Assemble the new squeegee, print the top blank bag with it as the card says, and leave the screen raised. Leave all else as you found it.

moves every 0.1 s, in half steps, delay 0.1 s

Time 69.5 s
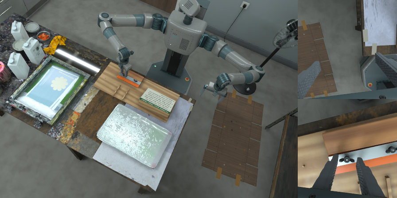C563 R486886500500600500581500442042e444816574 L646854436500600500408500538128e721810470

R499498502500360500500
R502498501500368500500e499504497
R502498501500406500500
hold
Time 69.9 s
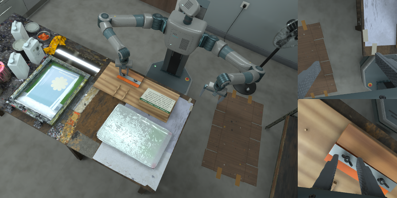C563 R486886499500600500599500514042e444817574 L646854436500600500408500538128e721810470

hold
hold
hold
R501498503499500502460
R501498503500500500460
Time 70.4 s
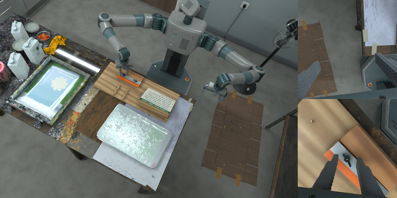C563 R486886499500600500598500520042e444817574 L646854436500600500408500538128e721810470

R501500503500500500469
hold
R502500501500508500500
R502500501500546500500
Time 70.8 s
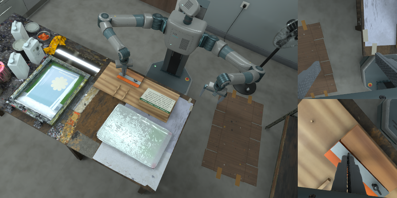C563 R485886500500600500598500520003e444817574 L646854436500600500408500538128e721810470

R502500501500590500500
R502500501500624500500
R502500501500636500500e501492498
R502500501500640500500
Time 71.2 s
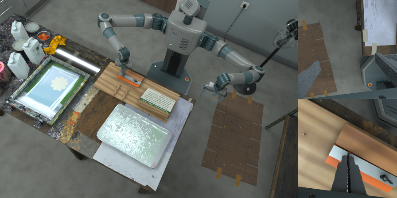C563 R485886500500600500595500469003e444817574 L646854436500600500408500538128e720810470

R502500501500640500500
R502500501500640500500e501490498
R502500501500640500500
R502500501500640500500
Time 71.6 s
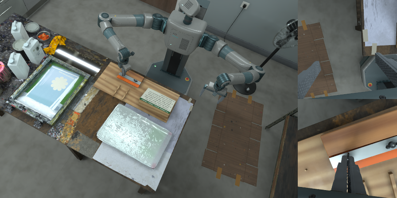C563 R485886500500600500541501409003e444815574 L646854436500600500408500538128e720810470

R503500499500642500500e502490497
R503500499498642499500
R503498499497634501500
R503498499499594502500
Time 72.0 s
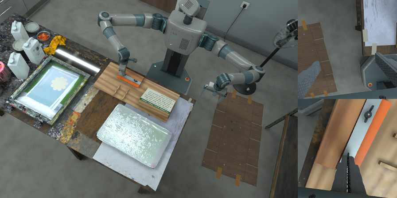C563 R485886500500600501460501408003e444814574 L646854436500600500408500538128e720810470

R502498501500550500539
R502498501500516500500
hold
hold
